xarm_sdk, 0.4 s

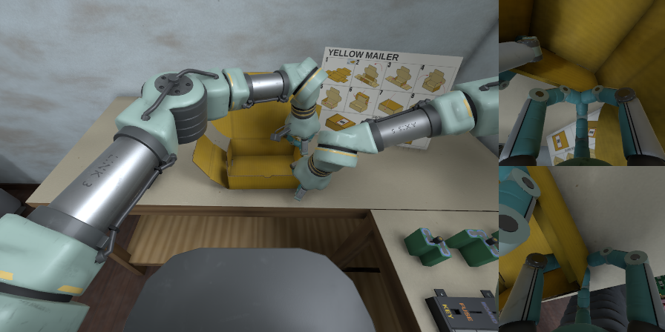R 473 -154 19, 34 7 -94, -78 -53 -32, 8, tips 0 -7 130, 15 8 130, -7 8 126. L 577 -162 76, 17 -17 -97, 49 87 -7, 0, tips 0 6 131, 5 -4 131, -6 -3 131. Base. Head 0 48. Camera 101 -1 517, 67 0 -74, 0 -100 0
right.set_servo_cartesian([473.0, -153.7, 18.9, -161.1, -6.9, -58.2])
right.set_gripper_position(47)
right.move_thumb(0.0, -7.5, 130.2)
right.move_index(15.5, 7.8, 129.7)
right.move_middle(-7.3, 8.0, 126.2)
left.set_servo_cartesian([577.5, -161.6, 76.3, -176.1, 13.1, 151.7])
left.set_gripper_position(0)
left.move_thumb(0.0, 5.6, 130.8)
left.move_index(4.9, -4.4, 130.6)
left.move_middle(-6.0, -3.2, 131.3)
base.move(0.0, 0.0, 0.0)
head.move(0.1, 48.1)

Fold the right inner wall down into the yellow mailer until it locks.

right.set_servo_cartesian([471.6, -153.5, 15.1, -161.3, -6.7, -58.0])
right.set_gripper_position(0)
right.move_thumb(0.0, 5.9, 120.2)
right.move_index(-2.6, -2.1, 115.7)
right.move_middle(1.2, -0.7, 118.1)
left.set_servo_cartesian([577.4, -161.5, 57.0, -176.1, 12.8, 151.7])
left.set_gripper_position(89)
left.move_thumb(0.0, -10.4, 118.7)
left.move_index(-15.4, 9.5, 110.4)
left.move_middle(16.4, 9.3, 110.0)
base.move(0.0, 0.1, 0.0)
head.move(-0.1, 48.0)
